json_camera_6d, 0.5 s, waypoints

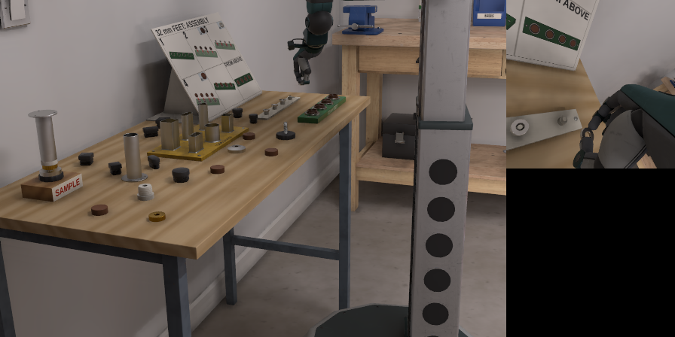R 153 -260 2178, 4 94 33, -26 -31 92, 6, tips 18 31 107, 18 61 108, 7 44 64. Base. Camera 504, -4 -95 -32
{"arm": {"position": [0.153, -0.260, 2.178], "rotation": [-0.966, 0.117, -0.232, -0.257, -0.306, 0.917], "gripper": 0.006, "thumb": [0.018, 0.031, 0.107], "index": [0.018, 0.061, 0.108], "middle": [0.007, 0.044, 0.064]}, "base": [0.000, 0.000, 0.000]}

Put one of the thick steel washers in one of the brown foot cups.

{"arm": {"position": [0.236, -0.247, 2.146], "rotation": [-0.994, 0.071, -0.084, -0.102, -0.314, 0.944], "gripper": 0.000, "thumb": [0.018, 0.037, 0.104], "index": [0.019, 0.054, 0.105], "middle": [0.007, 0.045, 0.063]}, "base": [0.000, 0.000, 0.000]}
